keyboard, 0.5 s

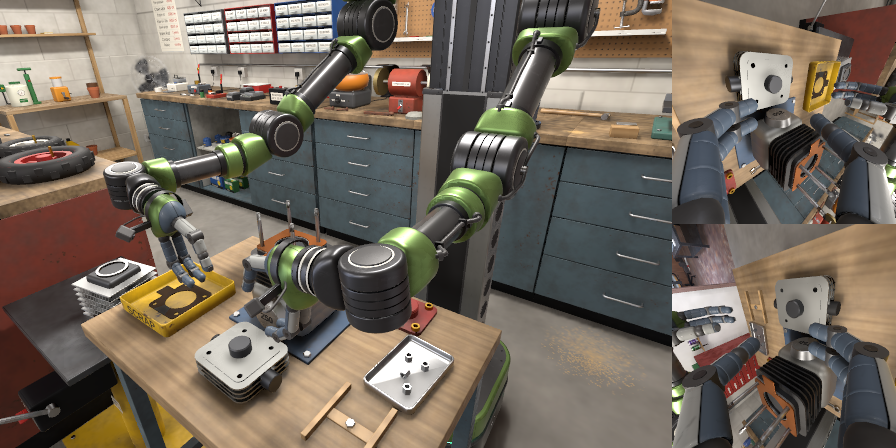R -256 365 580, 52 74 -42, -58 67 47, 54, tips 0 -36 145, 12 35 147, -12 35 146. L -123 363 473, -52 74 42, -58 -67 47, 58, tips 0 38 145, 12 -37 147, -12 -37 146. Base. Camera 549, -2 44 90, 100 4 0

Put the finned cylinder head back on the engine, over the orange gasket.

R> f48 w1 x1 L> f49
